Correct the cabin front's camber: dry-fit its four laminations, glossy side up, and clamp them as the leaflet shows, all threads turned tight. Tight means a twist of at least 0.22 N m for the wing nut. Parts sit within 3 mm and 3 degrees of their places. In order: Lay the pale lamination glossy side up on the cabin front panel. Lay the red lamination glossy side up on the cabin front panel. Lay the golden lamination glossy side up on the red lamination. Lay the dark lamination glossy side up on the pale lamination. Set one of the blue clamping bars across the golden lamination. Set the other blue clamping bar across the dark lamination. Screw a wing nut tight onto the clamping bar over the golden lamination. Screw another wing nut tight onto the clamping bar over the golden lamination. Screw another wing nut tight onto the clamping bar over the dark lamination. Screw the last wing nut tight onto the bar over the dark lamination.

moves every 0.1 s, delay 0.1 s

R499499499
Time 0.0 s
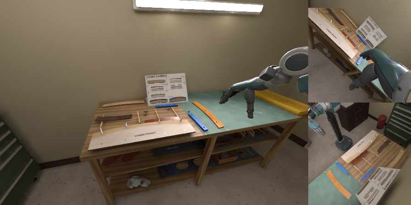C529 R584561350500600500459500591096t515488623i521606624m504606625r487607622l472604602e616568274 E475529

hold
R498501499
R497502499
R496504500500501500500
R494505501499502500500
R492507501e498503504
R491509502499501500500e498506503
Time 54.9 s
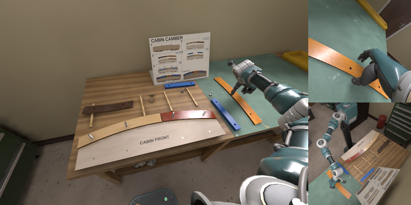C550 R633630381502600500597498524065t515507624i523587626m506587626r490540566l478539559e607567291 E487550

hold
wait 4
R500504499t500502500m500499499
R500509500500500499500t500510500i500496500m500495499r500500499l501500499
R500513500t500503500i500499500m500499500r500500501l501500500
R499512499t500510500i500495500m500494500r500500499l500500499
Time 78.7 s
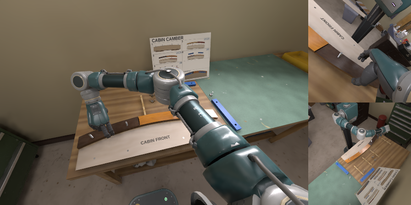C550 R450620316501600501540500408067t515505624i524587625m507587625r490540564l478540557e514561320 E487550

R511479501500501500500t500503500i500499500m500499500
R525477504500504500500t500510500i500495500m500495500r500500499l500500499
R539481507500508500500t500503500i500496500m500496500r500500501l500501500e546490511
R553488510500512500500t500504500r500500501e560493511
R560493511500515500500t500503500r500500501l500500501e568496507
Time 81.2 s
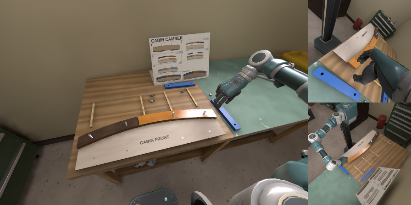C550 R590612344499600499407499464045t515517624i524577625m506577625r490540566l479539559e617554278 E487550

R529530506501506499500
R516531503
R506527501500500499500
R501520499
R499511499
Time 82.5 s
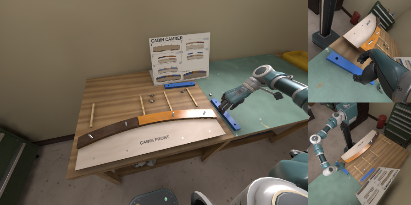C550 R602629347500600499404500471045t515517624i524577625m506577625r490540566l479539559e615557281 E487550

R498498498
hold
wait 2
R500506498t500502500i500497500m500497500
R500512498t500506500
R499514498t500502500i500498500m500498500
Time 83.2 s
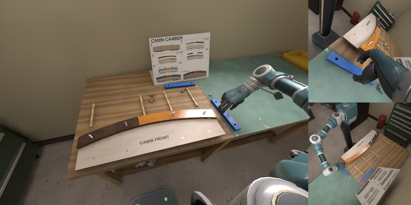C550 R602629347500600499404500470045t515517624i524577625m506577625r490540566l479539559e615557281 E487550

R499512499501500501500t500507499i500497499m500497499r500500499
R499509499t500499500i501500500m500499500r500501500
R499506499t500498500i500501500m500500501r500500501
Rm500501500r500500501
Rm500501500
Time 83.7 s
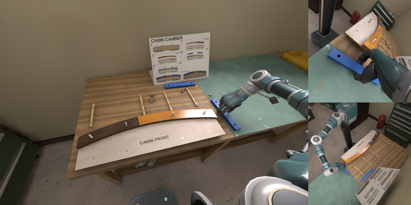C550 R602635346499600500404499470038t515521624i524574625m506574625r490541566l479539559e614559282 E487550

hold
hold
R499501499t500505500i500496500m500495500
R498503499
Rt500505500i500496500m500495500
Rt500504500i500496500m500495500
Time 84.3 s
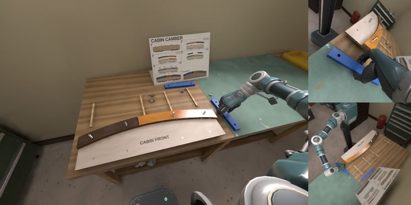C550 R601636347499600500404499470033t515523624i524571625m506570625r490540567l479539559e614559282 E487550

Rt500499500i500496500m500495500
Ri500496500m500499500
Ri500496500m500501500
Ri500495500
Rt500505499i500499499m500497499r500500499
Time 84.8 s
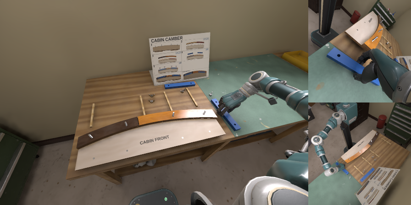C550 R601636347499600500404499470031t515522624i524567625m507568626r490540567l479539559e614560282 E487550

Rt501513498i499496499m500493498r500500497l500500498
Rt502521495i499493498m499490497
Rt502521495i499491498m499491497r500500497l501500497
R499498498i499490497m499490496r500500497
R499491499r500500497l501500498
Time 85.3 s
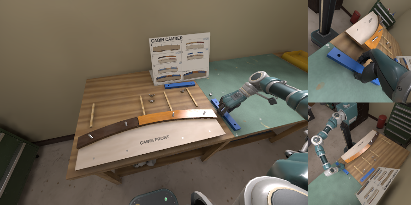C550 R601636347499600500404499470027t515524624i524566625m506566625r490540563l479539557e614560282 E487550

R498481499r500500497l500500498
R496471498r500500497l500500498
R492464497500502500500
R483461496500510500500m500490497r500501497l500501498
R474461494500519500500
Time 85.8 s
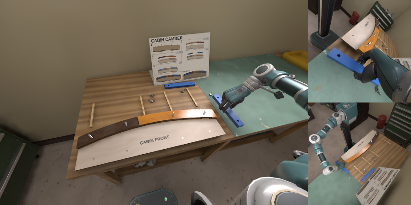C550 R599624346499600500404499473027t515524624i524566625m506566625r490540559l479539554e616557279 E487550

R469469492500527500500
R467479493500532501500t501520494r499501498l500501499
R467488493499534501500
R468493494499534501500
R469496494500534500500r500502499l500501499e507496473
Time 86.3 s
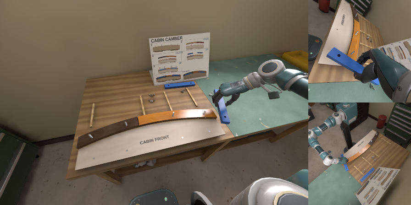C550 R584613344499600500403499523027t515524624i524566625m506566625r490541556l478541552e622552264 E487550

R470498494500535500500e506498476
R470499494500534500500e504498481
R471500494500533500500e502497488
R471500494500532500500e501498494
R472500494500531500500
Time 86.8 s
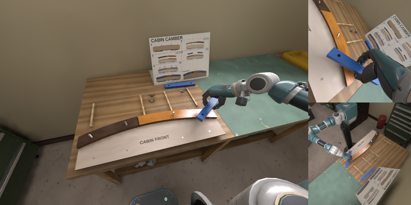C550 R569612341500600501431499573027t515524624i524566625m506566625r490543556l478542551e625550254 E487550

R471499494500530500500
R470500494500530500500
R468500495501530500500
R468499495501527500500
R470499496501521500500
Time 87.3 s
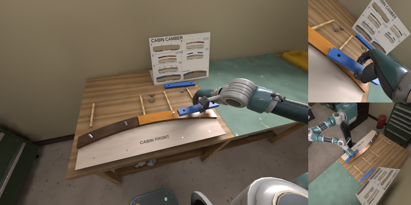C550 R554612339500600502476498597027t515524624i524566625m506566625r490543556l478542551e624551259 E487550

R477499496500514500500
R484499497500507500500
R492499497500503500500
hold
hold
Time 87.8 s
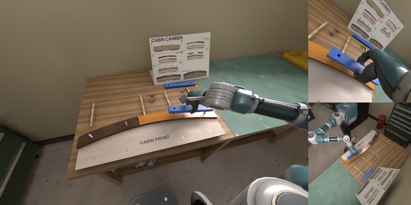C550 R545612337500600502493498600027t515524624i524566625m506566625r490543556l478542551e620554271 E487550

R500499499
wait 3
R499502498501500499500
R499504497502500498500
R499505497501500498500
R499505498
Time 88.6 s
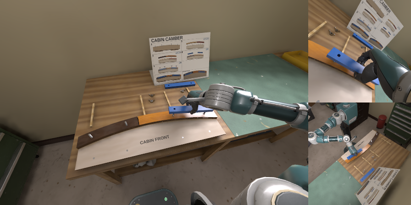C550 R546613337501600503493497600027t515524624i524566625m506566625r490543556l478542551e620554271 E487550

R499504499
R499503499
R499502499
R499502499
R499501499t502520495m499489496
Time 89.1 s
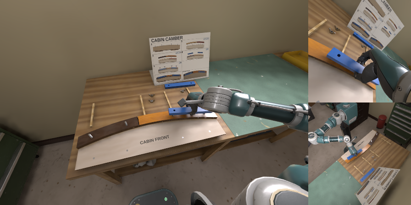C550 R546615337502600503493497600027t515524624i524566625m506566625r490543556l478542551e620555272 E487550

R499502499500501500500
R499503499
R499505499500500500500
hold
hold
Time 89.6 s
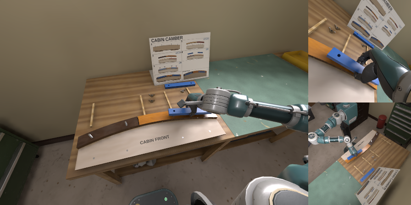C550 R546617337502600503494497600027t515524624i524566625m506566625r490543556l478542551e619555273 E487550

hold
R499501499
R500504499
R500508499
R499509499
R499509498
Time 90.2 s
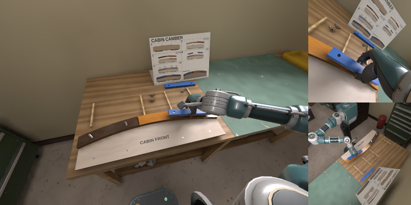C550 R546619337502600503493497600027t515524624i524566625m506566625r490543556l478542551e619555273 E487550

R499507499
R499504499
R499502499
hold
hold
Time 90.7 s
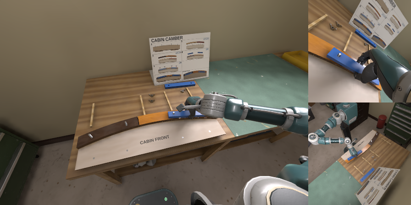C550 R546623337502600503493497600027t515524624i524566625m506566625r490543556l478542551e619556273 E487550

R499501499t501510498i499495499m500495498
Rt499500500i500499500m500499500
R499500499t500499500i500501500m500501500
R500499499t500499500i500502500m500502500
R500496499t500499500i500503500m500503500
R499492498t500498500i500503500m500503500
R499484498t500492500i500508500m500509500r500498504l501498502
R499478498i500509500m500509500r500499504l500499503
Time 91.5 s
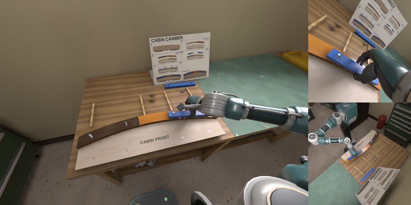C550 R546621337502600503493497600034t515521625i524570625m506570625r490543556l478542551e619556273 E487550

R499482499t500496500r500498507l501498506
Rl500500504
Rr500500503l500500502
Rr500500502l500500502
Rr500500502
hold
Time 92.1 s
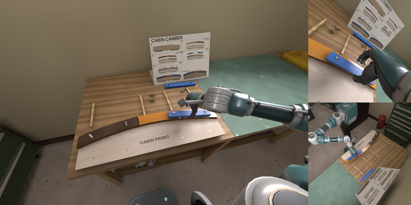C550 R546615337502600503493497600048t515515625i524578625m506578625r490541564l478540557e620555272 E487550

R499499505t500501500i500499500m500499500r500500502l500500501
R499500517
R499500531500499500500e495500515
R500500541500498500500l501499501
R500498549500498501500r500499500
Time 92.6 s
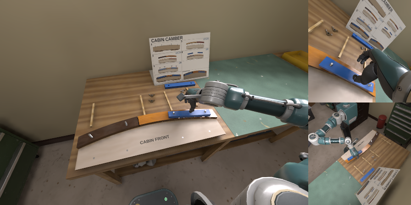C550 R546616346502600503493498600046t515516625i524577625m506577625r490541566l478540559e618556276 E487550

R500499555500498501500
R501499560500497501500
R501499562500497500500e479501532
R500499562500497500500
R500499562501497500500
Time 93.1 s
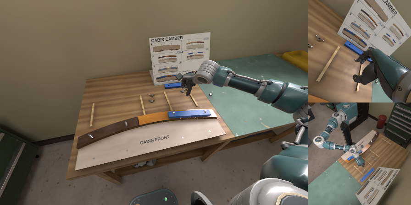C550 R546616376501600501488499599046t515516625i524577625m506577625r490540566l479539559e609557290 E487550

R500504559501497501500
R501509554
R501514544501499500500
R500519532
R500522519
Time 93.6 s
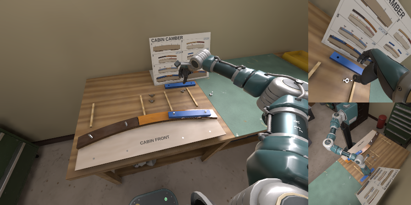C550 R547620403501600501484499599046t515516625i524577625m506577625r490540566l479539559e595560305 E487550

R500521508
R500514501
R499506499
hold
R499499499500500500500
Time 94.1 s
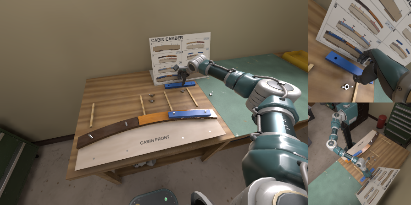C550 R547627407501600502484498599046t515516625i524577625m506577625r490540566l479539559e589564309 E487550

hold
hold
R500506499t500503500i500498500m500497500
R500513499t501505499m500497499e496502502
R500516499t500502500m500498500e495504503
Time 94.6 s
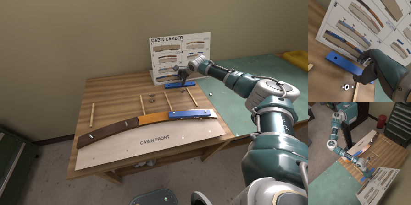C550 R547629407501600501484499599044t515517625i524576625m506576625r490540566l479539559e589564309 E487550

R499512499t500505499i500497500m500497499
R499509499t501511498i499494499m500494499r500500497l500500498
R499506499t500499500i500499500m500501500r500501500l500501500
R499503498t500496501i500502500r500500501l500500501
Rt499493502l500500501
